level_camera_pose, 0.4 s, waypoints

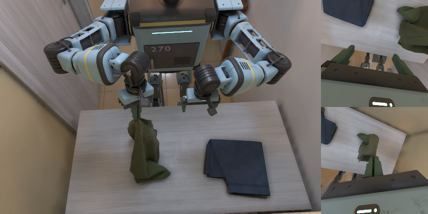R -110 696 329, -9 94 -34, -81 -27 -51, 3. L 130 776 397, 0 100 0, -100 0 -4, 110. Base. Camera 1153, -3 89 46, 100 3 0
R473674332491594466419473449003 L533694349500600500400500496110 B500500500

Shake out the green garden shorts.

R470659330490590457436462434004
